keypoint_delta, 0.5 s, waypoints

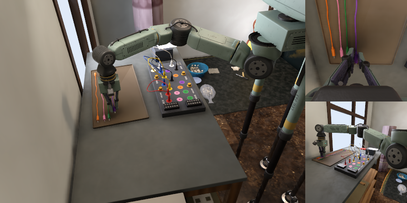R -206 669 805, 0 100 0, 97 0 23, 11. Base. Camera 728, -3 63 78, 100 5 0

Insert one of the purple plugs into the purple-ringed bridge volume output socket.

R579472485490498509469499531
